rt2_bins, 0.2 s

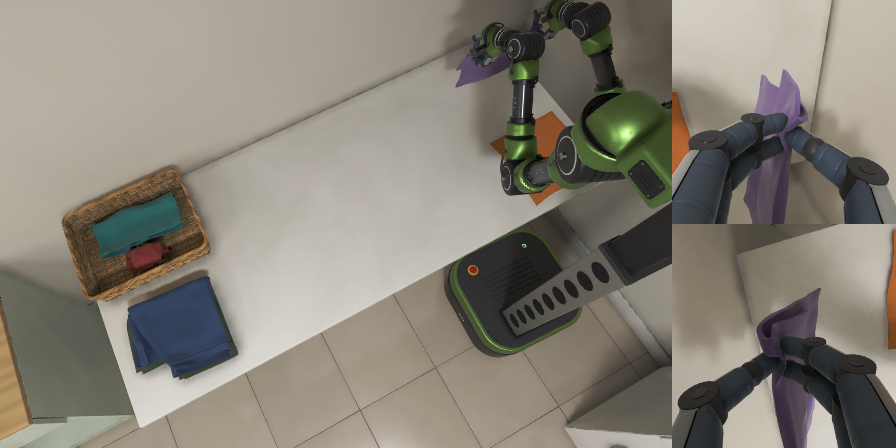R 611 -130 352, 37 -1 -93, -93 3 -37, 0, tips 0 -11 145, 12 5 146, -12 4 146. L 611 84 352, 37 1 -93, 93 3 37, 0, tips 0 9 144, 12 -5 144, -12 -6 145. Base. Camera -147 874 1560, 34 -12 -93, -42 -91 -3

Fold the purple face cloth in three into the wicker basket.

0 128 128 128 128 128 128 255 128 128 128 128 128 128 128 128 128 128 128 128 128 128 128 255 128 128 128 128 128 128 128 128 128 129 155 128
